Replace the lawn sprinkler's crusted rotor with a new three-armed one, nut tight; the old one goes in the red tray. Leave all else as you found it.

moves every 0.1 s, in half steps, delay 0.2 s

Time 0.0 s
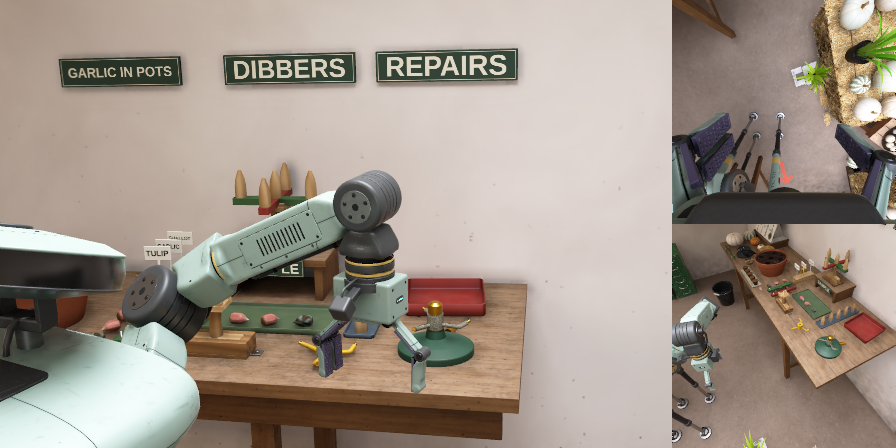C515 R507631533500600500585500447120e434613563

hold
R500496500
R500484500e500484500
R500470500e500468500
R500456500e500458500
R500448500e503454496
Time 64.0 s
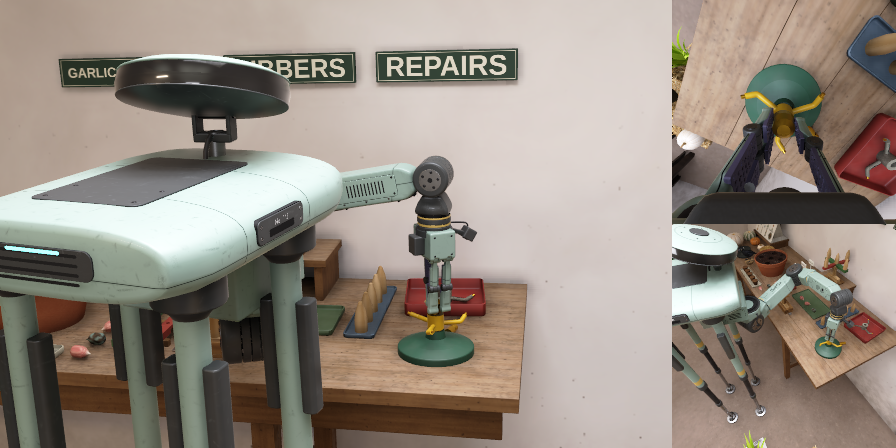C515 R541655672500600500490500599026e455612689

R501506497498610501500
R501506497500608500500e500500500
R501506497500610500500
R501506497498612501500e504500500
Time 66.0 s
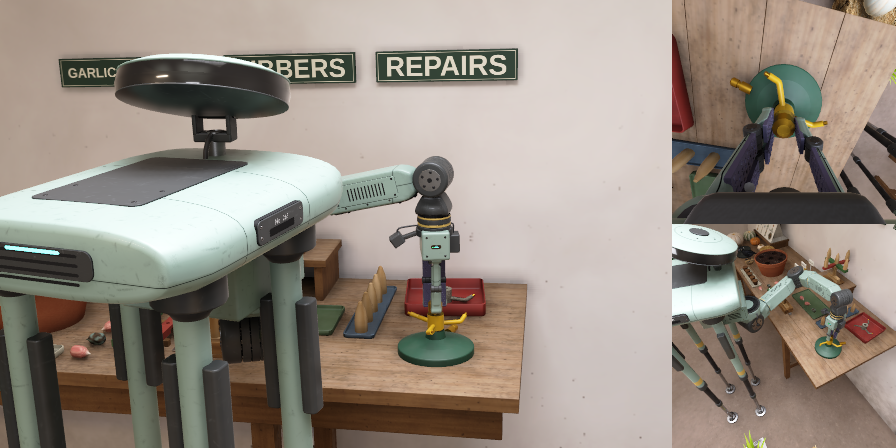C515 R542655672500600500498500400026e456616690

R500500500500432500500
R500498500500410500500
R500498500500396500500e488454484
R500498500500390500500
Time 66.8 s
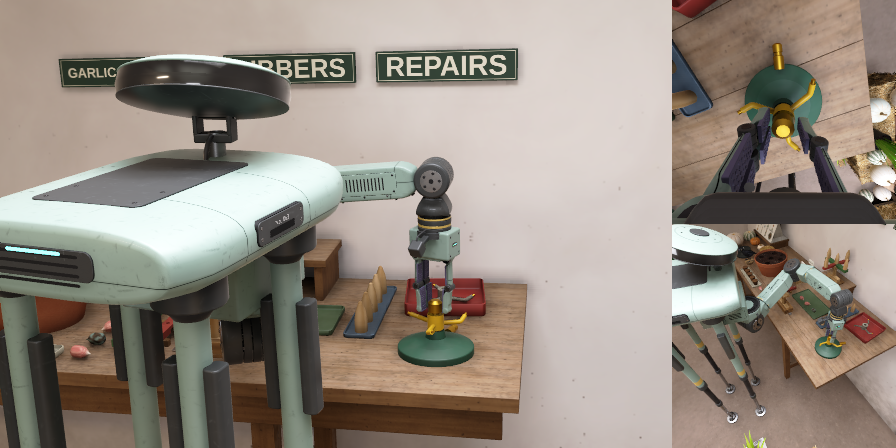C515 R541655672500600500593500462035e453604686

R500498500500388500500e499496498
R500500500500390500500e498500501
R500500500500390500500e502498499
R500500500500390500500e500502500
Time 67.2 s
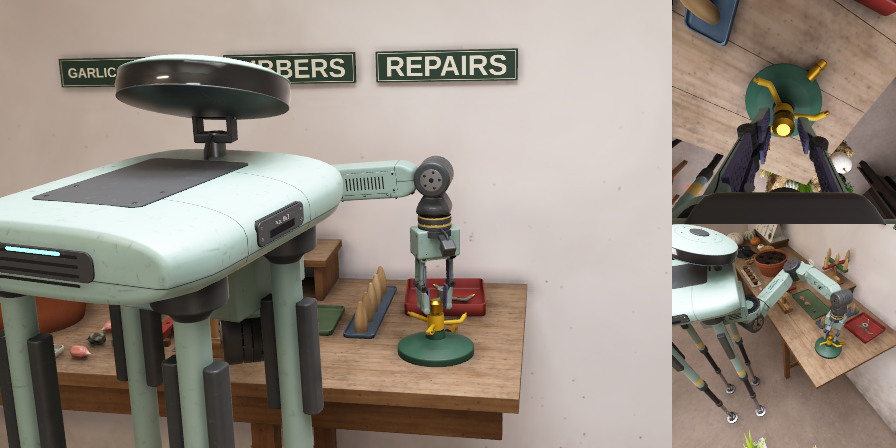C515 R542655672500600500590500544035e453604686

R500500500500392500500e497508504
R500502500500390500500e499504503
R500500500500390500500e501502502
R500500500500390500500e499498498
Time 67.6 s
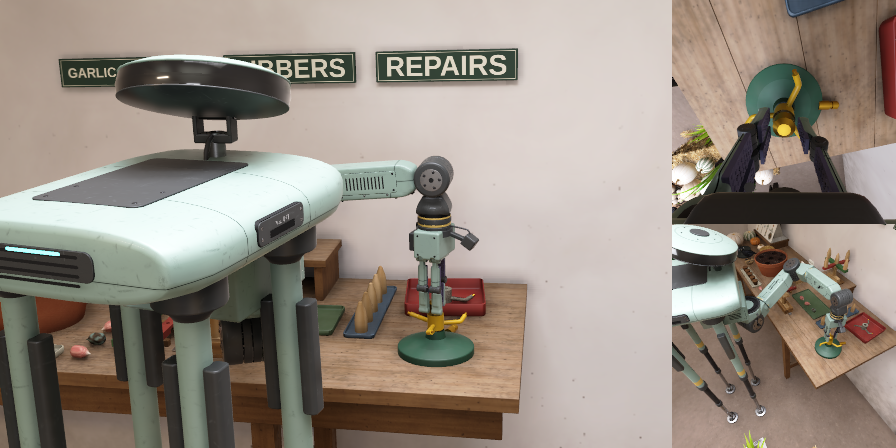C515 R542655672500600500528500596035e453604686

R500500500500390500500e500500500
R500500500500392500500e499496498
R500500500500390500500e500500500
R500500500500390500500e499498498
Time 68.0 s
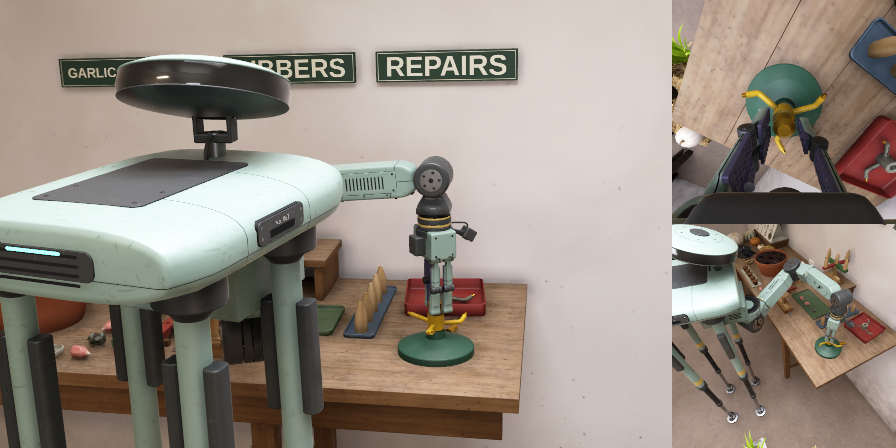C515 R542655672500600500447500585035e453604686

R500500500500390500500e500500500
R500500500500390500500e500498500
R500500500500392500500e502508504
R500500500500392500500e499498498
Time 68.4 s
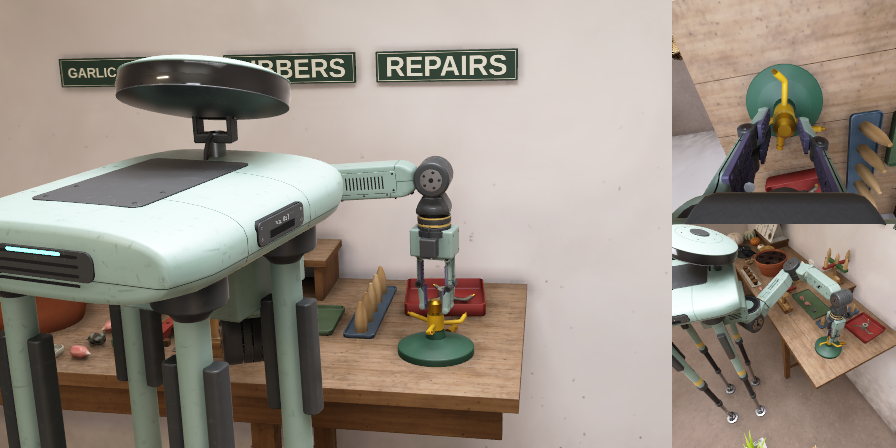C515 R542655672500600500402500517035e453604686

R500500500500390500500e499496498
R500500500500388500500e499494498
R500502500500396500500
R500500500500436500500
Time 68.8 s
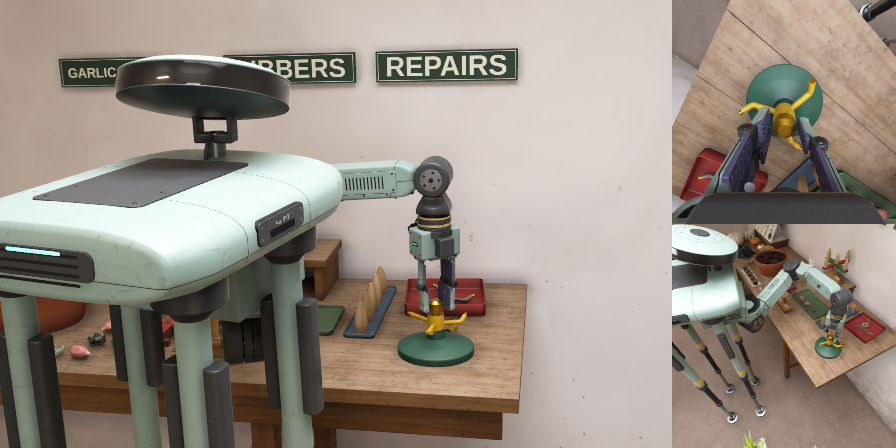C515 R542654672500600500420500440035e453603685

R500498500500478500500
hold
hold
R500500500500506500465
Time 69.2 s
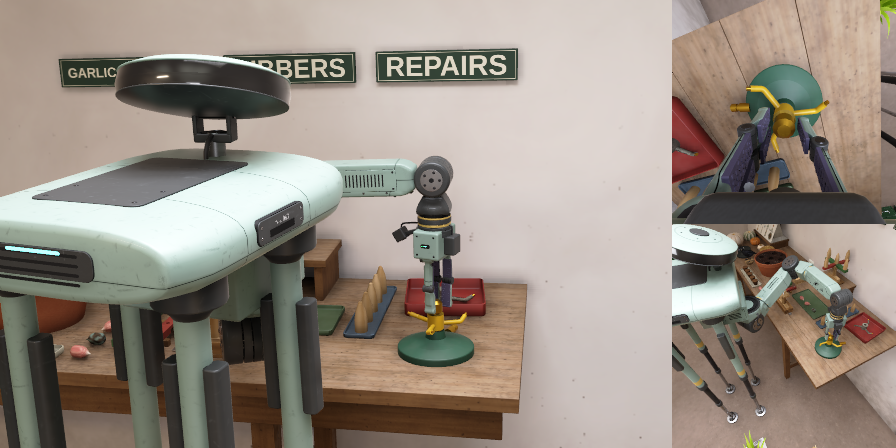C515 R542655672500600500450500414035e452600684

R500500500500516500500
R500500500500542500500
R500500500500568500500
R501500502500588500500e506540517
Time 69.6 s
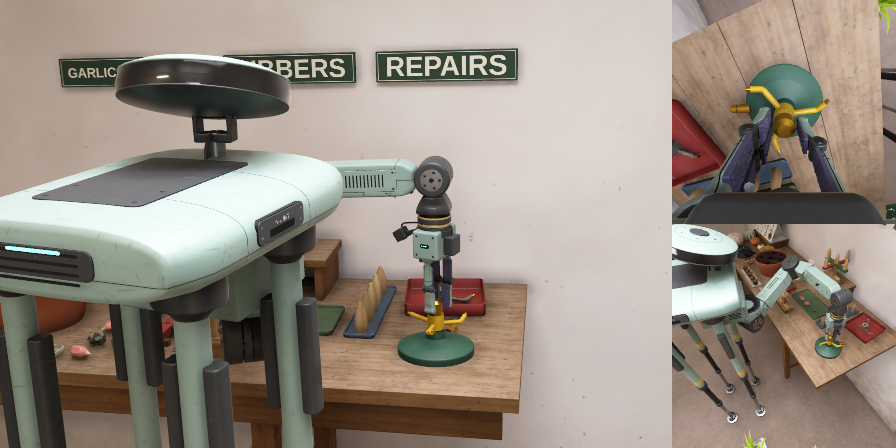C515 R542655672500600500441500419028e452602685

R501502502500604500500
R501502502500610500500
R503502501500608500500
R503502501499610498500e500514504
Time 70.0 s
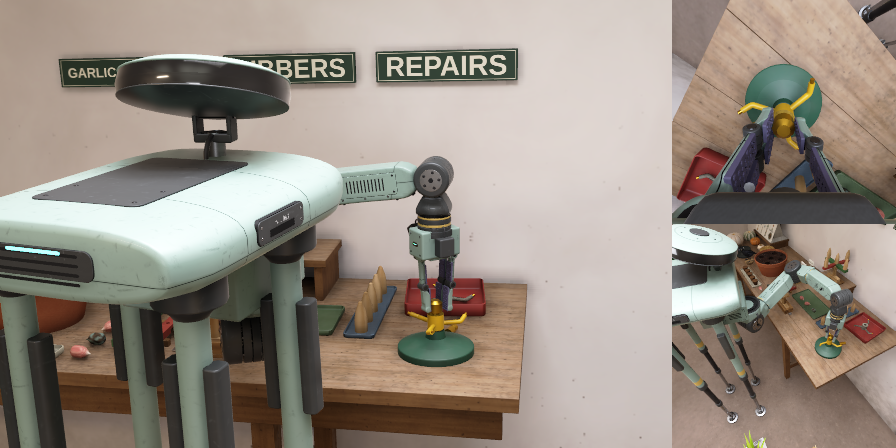C515 R541655672500600500403500476027e454610688

R503502501499610498500
R503502501500610500500e498502501
R503502501499610498500e496500500
R503502501499612498500e496492497
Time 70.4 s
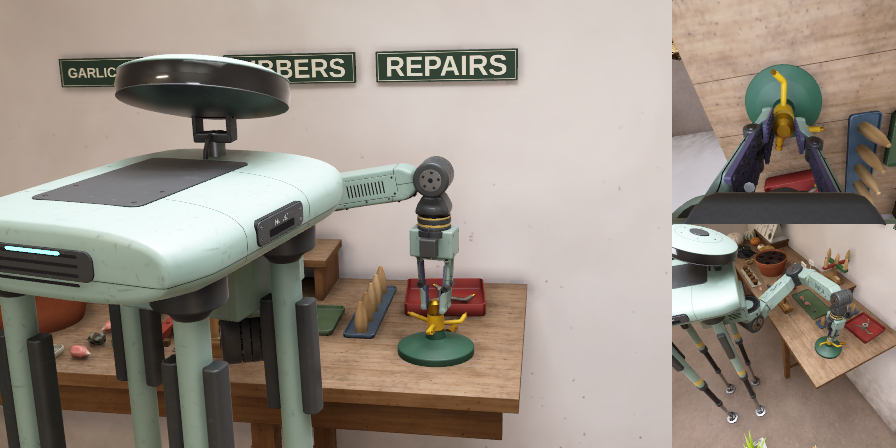C515 R541655672500600500417500555026e455613689

R502502499499608498500
R502502499499608498500e498502501
R502502499500612500500e500500500
R502502499500612500500e501506502
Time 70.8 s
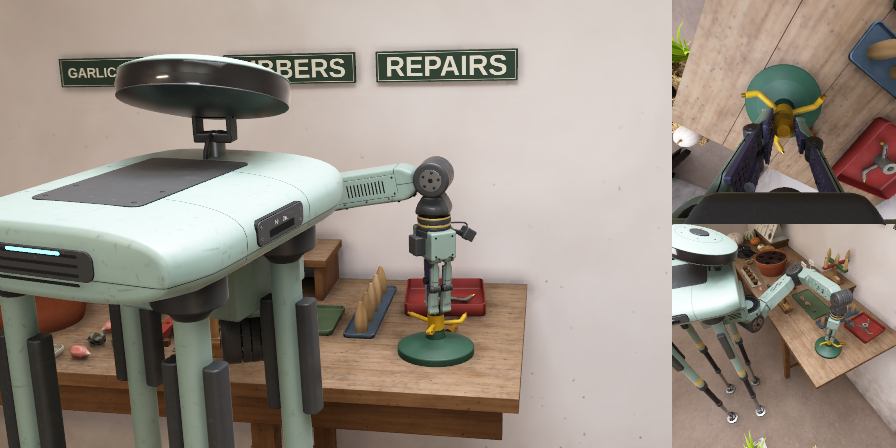C515 R541655672500600500485500599026e455613689

R502502499498610501500e500500500
R502502499498610501500e500500500
R502502499500608500500e499496498
R502502499498610501500
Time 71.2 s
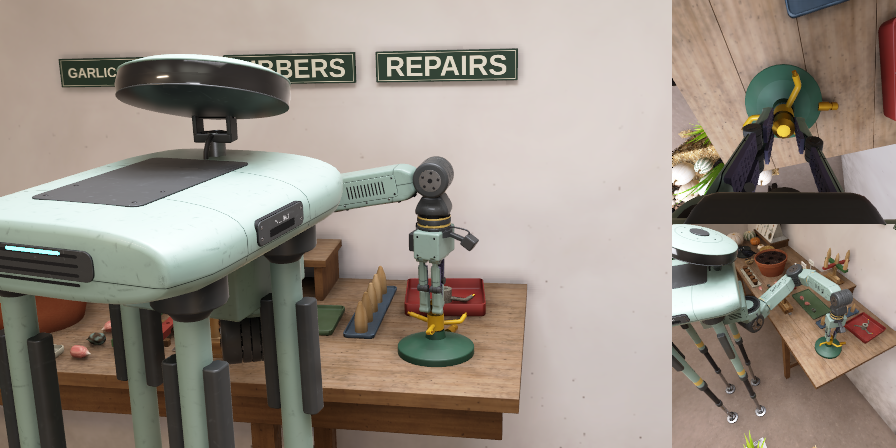C515 R541655672500600500564500577026e455613689

R502502499498610501500e500498500
R502502499500608500500e502496499
R500502500500608500500e501492497
R500502500500610500500e500500500
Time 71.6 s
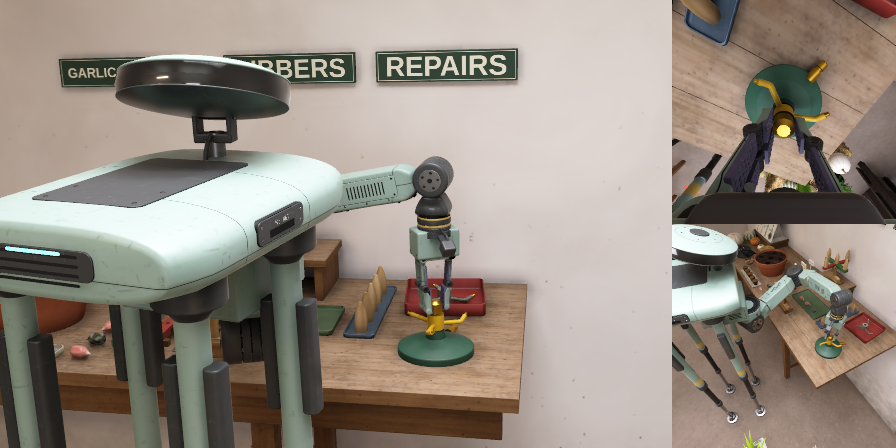C515 R542655672500600500600500504026e455613689

R500502500500610500500e502500499
R500502500501608502500e500500500
R500502500500610500500
R500502500500610500500
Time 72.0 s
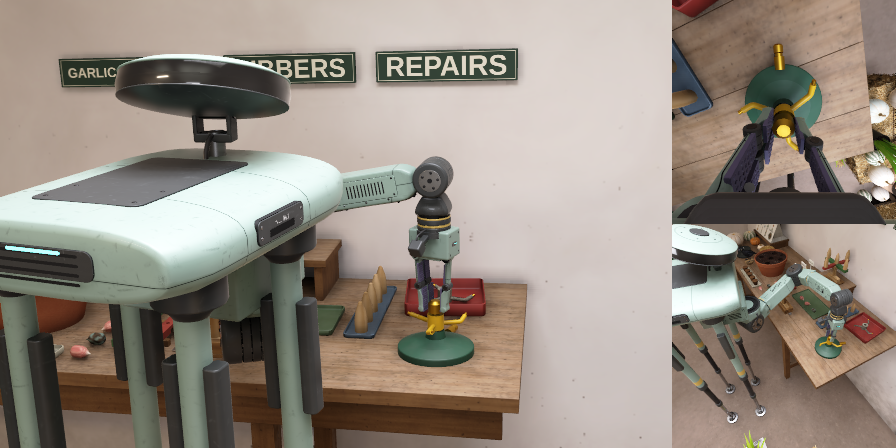C515 R542655672500600500571499429026e455613689

R500502500500602500500e509516505
R500502500500564500500
hold
R500502500500504500500
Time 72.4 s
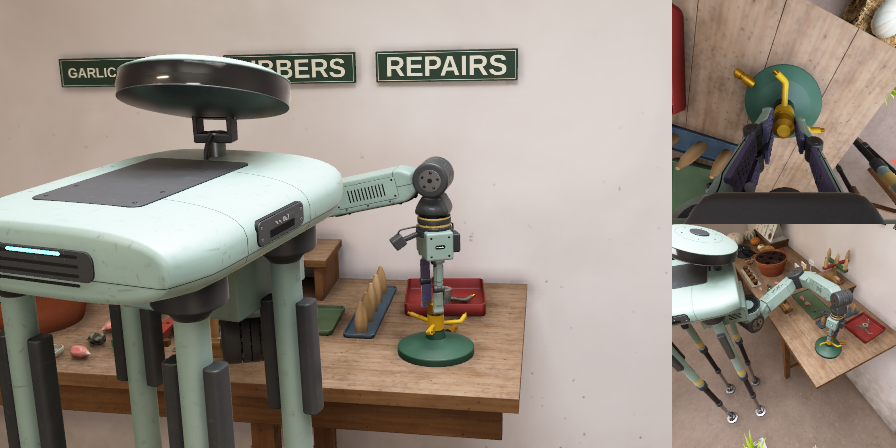C515 R542655672500600499502499400026e456617690

hold
hold
R500502500500492500510
R500502500500482500509
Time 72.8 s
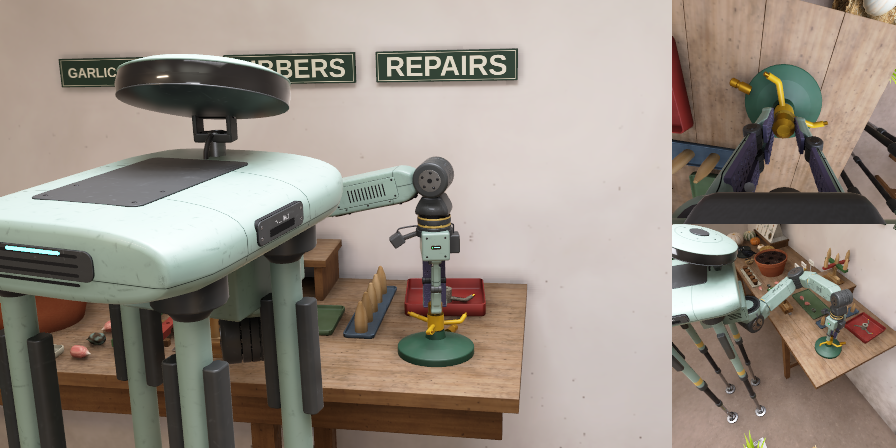C515 R542655672500600499497499400026e456617690

R500500500500458500500
R500498500500432500500
R500498500500410500500e489460487
R501498502500398500500
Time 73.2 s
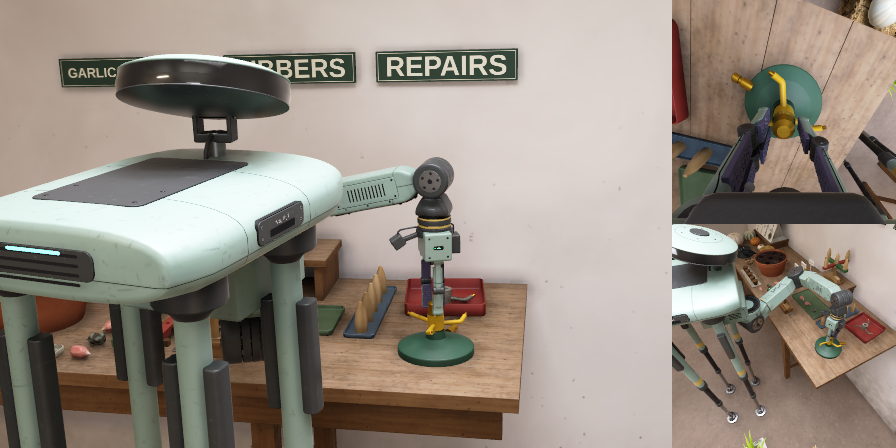C515 R542655672500600499521499402036e455614689

R500498500500392500500
R500500500500392500500
R498500501500390500500e495484494
R500500500500392500500e498492496
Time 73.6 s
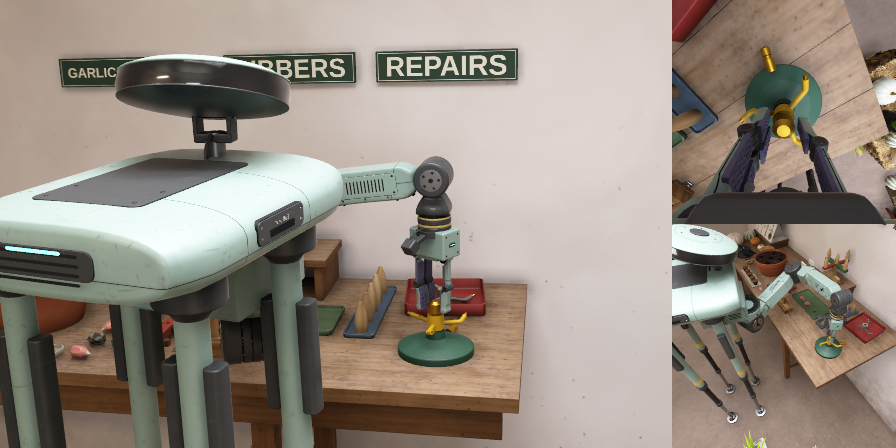C515 R542655672500600500584500445036e453605686

R500500500500392500500e501504502
R500500500500392500500
R500500500500392500500e501502502
R500500500500390500500e500500500
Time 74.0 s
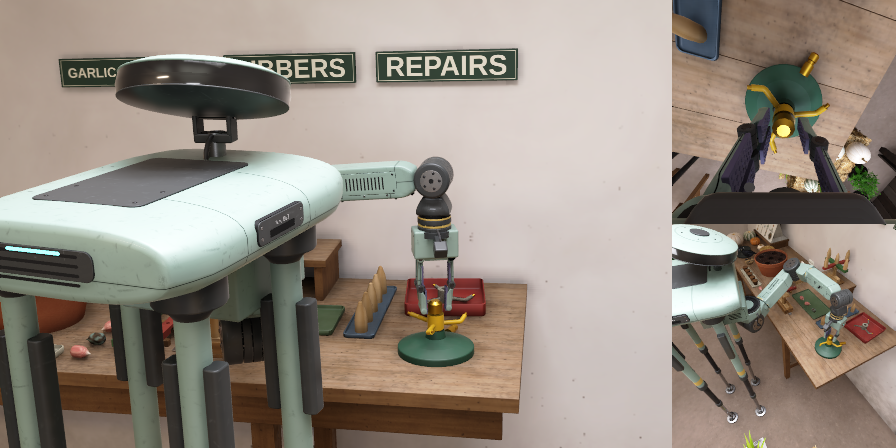C515 R542655672500600500597500525036e453604686

R500502500500390500500e501506502
R500500500500392500500e499496498
R500500500500390500500e500500500
R500500500500390500500e499496498
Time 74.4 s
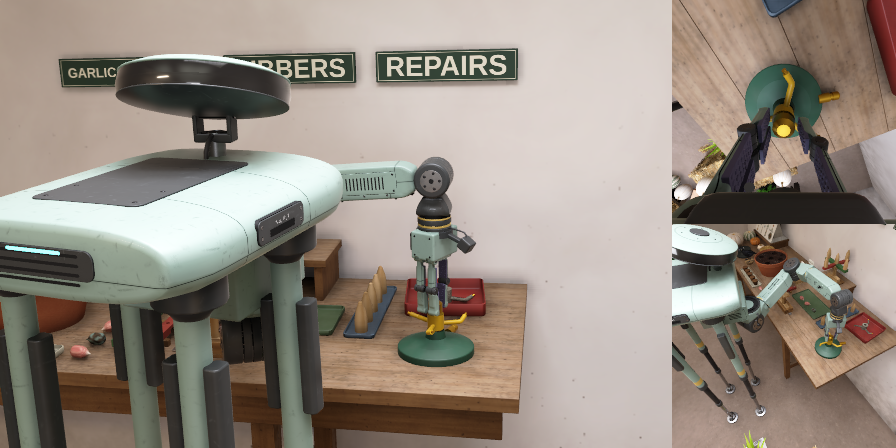C515 R542655672500600500547500588036e453604686

R500500500500388500500e501504502
R500498500500392500500e501504502
R500500500500390500500e501506502
R500500500500392500500e499498498
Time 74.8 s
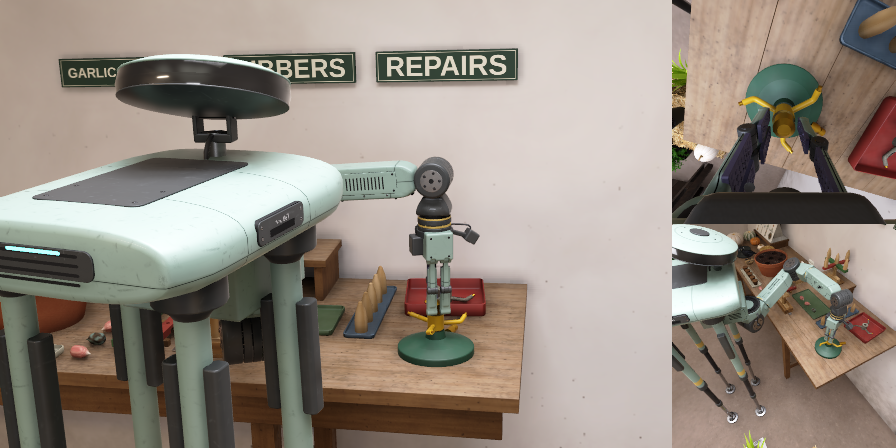C515 R542655672500600500465500594036e453604686

R500500500500390500500e500500500
R500500500500390500500e500498500
R500500500500392500500e501502502
R500500500500390500500e499496498
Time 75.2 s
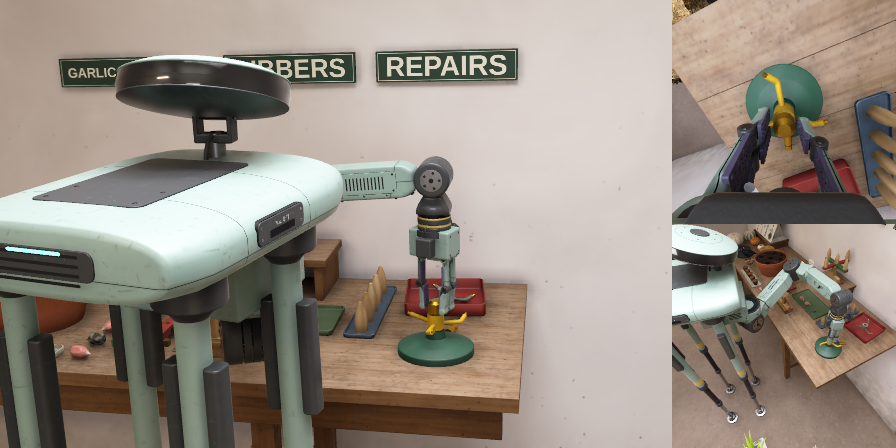C515 R542655672500600500407500538036e453604686

R500500500500388500500e500500500
R500500500500388500500
R500500500500390500500e499496498
R500500500500398500500e500500500
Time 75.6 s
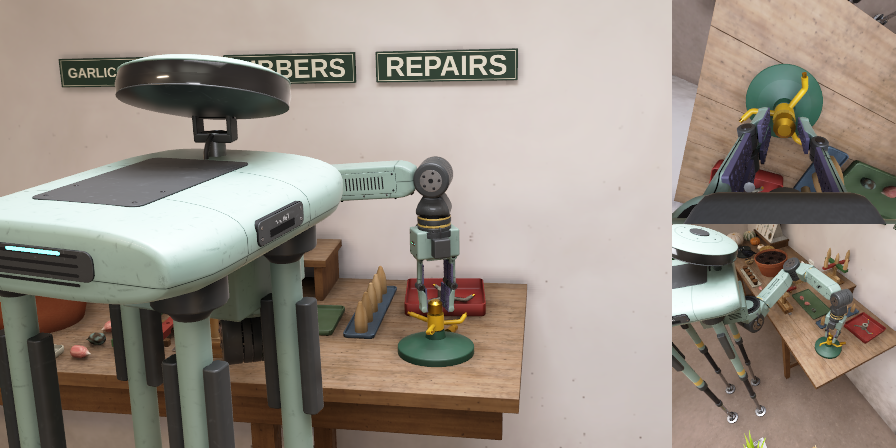C515 R542655672500600500410500456036e452602685

R500500500500434500500
R500500500
hold
hold
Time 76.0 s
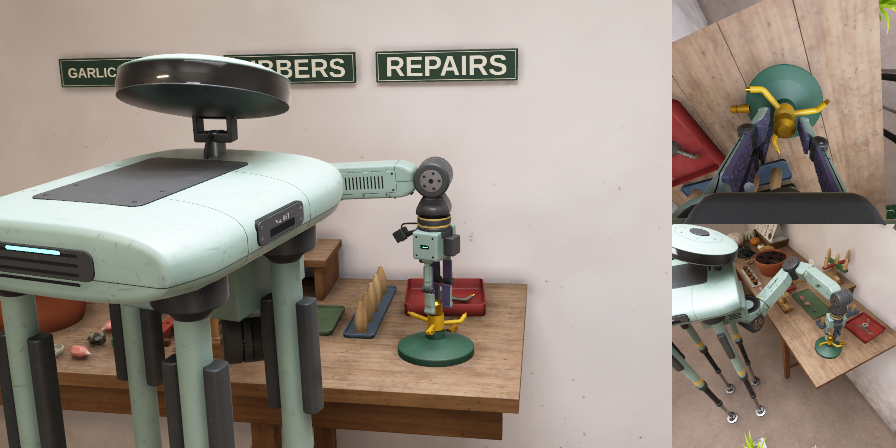C515 R541655672500600500450500413036e452602685

R500500500500506500465
R500500500500516500500
R500500500500540500500
R500500500500568500500
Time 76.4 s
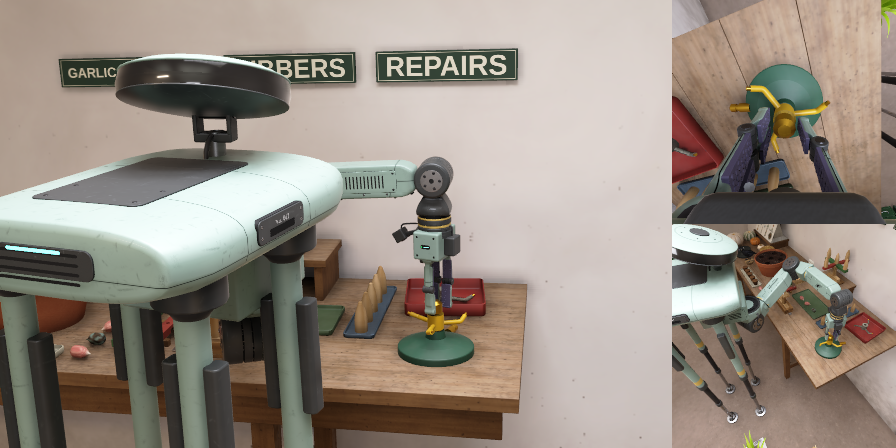C515 R542655672500600500447500415033e452602685

R501500502500590500500e508540516
R501502502500604500500
R501502502500608500500
R501502502500608500500e503522507
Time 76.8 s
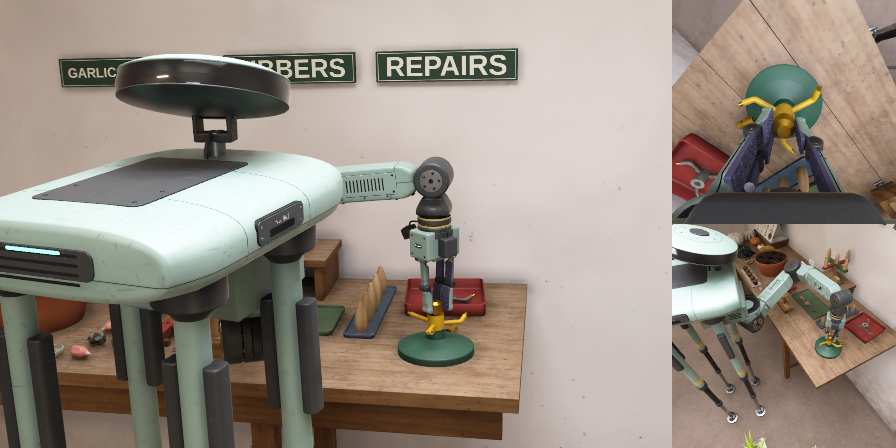C515 R542655672500600500410500456027e454610688

R501502502500608500500e501508502
R501502502500610500500e501506502
R501502502500610500500e498500501
R503502501500608500500e500500500
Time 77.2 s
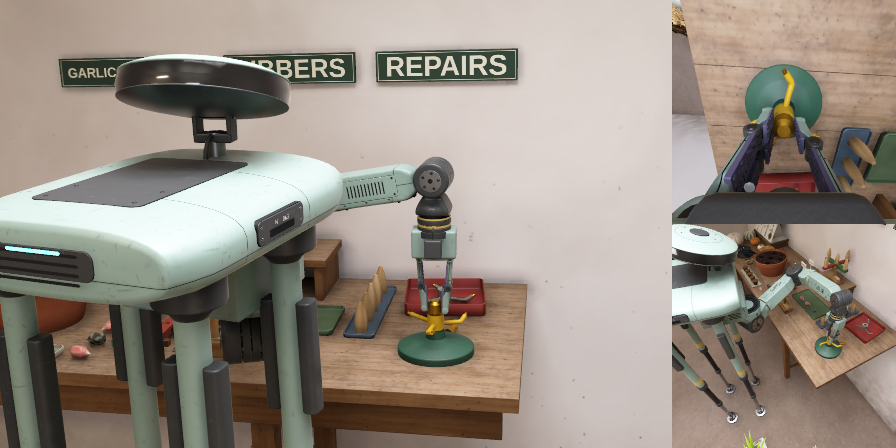C515 R541655672500600500407500537026e455613689

R503502501500610500500e497496499
R503502501499610498500
R503502501499612498500e497498499
R503502501500610500500
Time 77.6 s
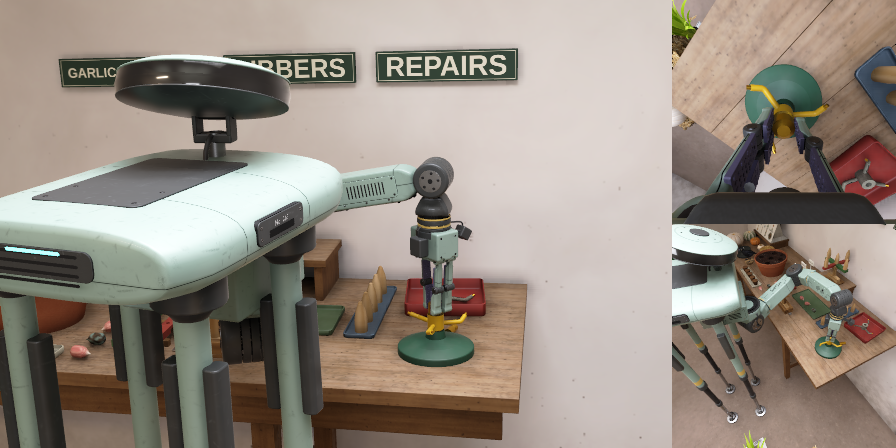C515 R541655672500600500465500594026e455614689

R502502499500612500500e501492497
R502502499500610500500e500498500
R502502499500608500500e500500500
R502502499498612501500e502500499
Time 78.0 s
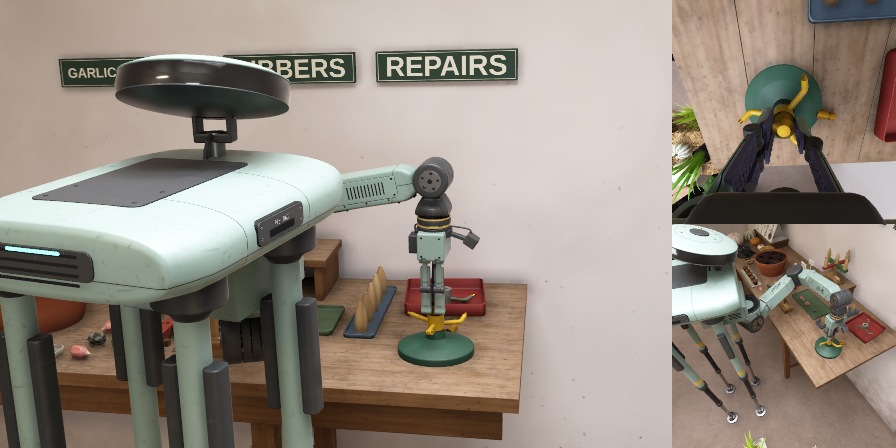C515 R541655672500600500546500589026e454613689

R502502499498608501500e501506502
R502502499500608500500e500500500
R502502499500610500500e500500500
R502502499500610500500e499494498
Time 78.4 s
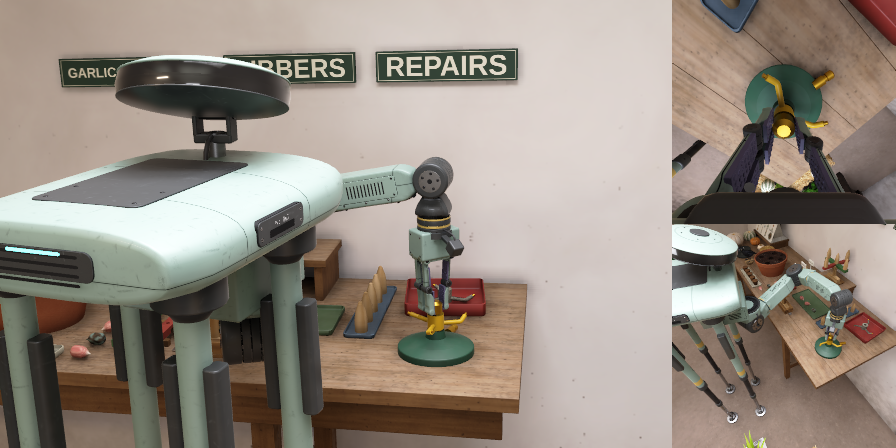C515 R541655672500600500597500525026e454613689

R499502498500608500500
R499502498500610500500e500498500
R500502500501612502500e503500501
R500502500500610500500
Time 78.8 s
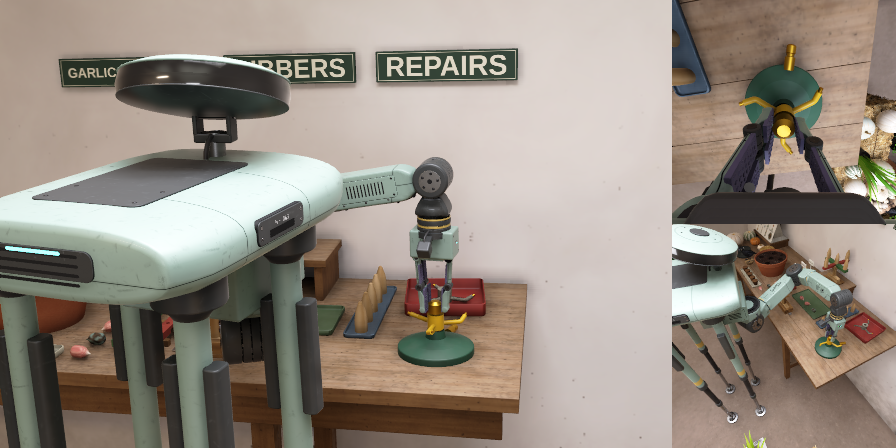C515 R542655672501600500584499445026e454613689

R500502500500610500500e503506501
R500502500501600502500e497496499
R500502500500564500500
R500502500500522500500
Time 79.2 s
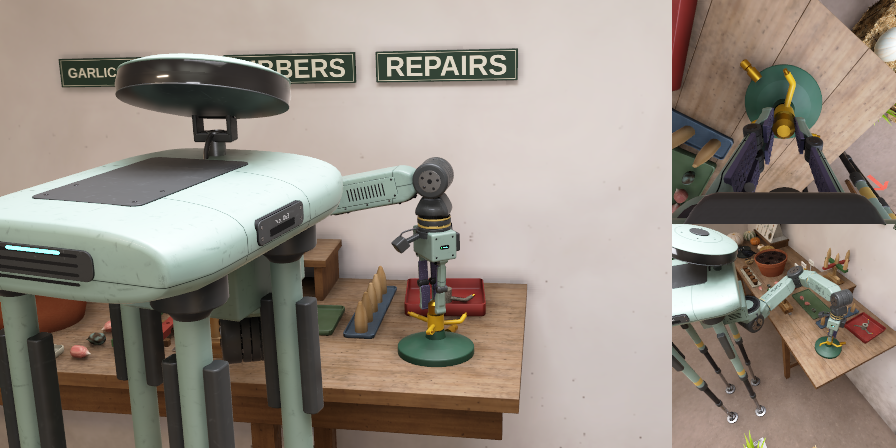C515 R542655672500600500516500401026e455615690

hold
hold
R500502500500494500510
R500502500500482500509
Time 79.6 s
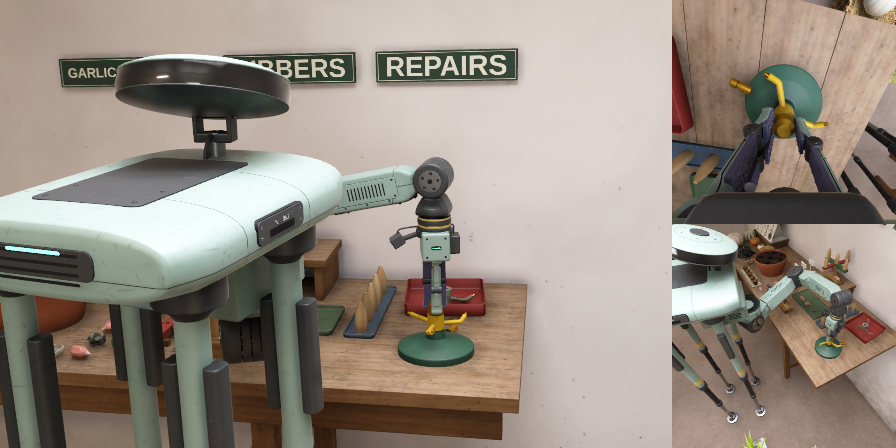C515 R542655672500600500497500400026e455615690

R500502500500458500500
R498498501500432500500
R498498501500408500500
R500498500500396500500e490456485
